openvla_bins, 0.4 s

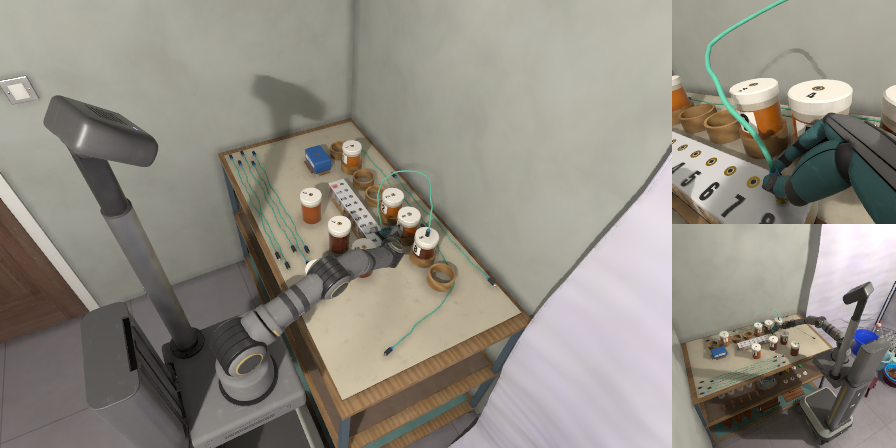R 163 26 1489, -46 -6 88, 81 -43 40, 0, tips 14 30 104, 14 46 105, 5 38 53. Base. Camera 1187, 0 -68 -73

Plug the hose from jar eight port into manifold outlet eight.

127 135 136 128 128 128 1 129 134 125 129 122 125 128 128 128 128 128 128
